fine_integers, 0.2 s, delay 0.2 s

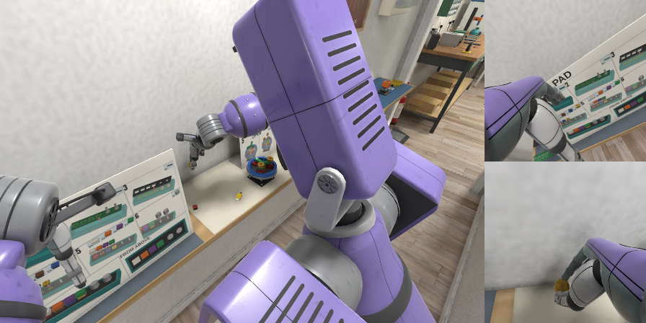R 599 -119 1010, 15 19 -97, 80 -60 0, 10, tips 15 29 124, 16 63 125, 7 45 63, -10 42 56. L 391 309 1173, 0 0 -100, -100 0 0, 96, tips 15 12 123, 21 -106 124, 4 -106 125, -13 -107 122. Base. Camera 33 302 1544, 50 -62 -61, -76 -65 3
59928,-11854,101034,-26959,-13528,-3351,1021,1516,2879,12421,1566,6340,12532,668,4461,6305,-992,4244,5636,39099,30878,117342,-22220,22206,-30,9600,1501,1197,12309,2112,-10564,12424,400,-10618,12530,-1256,-10691,12154,0,0,0

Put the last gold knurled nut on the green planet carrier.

57370,-17011,102101,-21505,-20305,-2661,0,1618,4003,12143,1714,5240,12225,667,4446,6314,-989,4229,5647,39098,30824,117322,-22217,22200,1,9600,1501,1197,12309,2112,-10564,12424,400,-10618,12530,-1256,-10691,12154,-3,-4,0
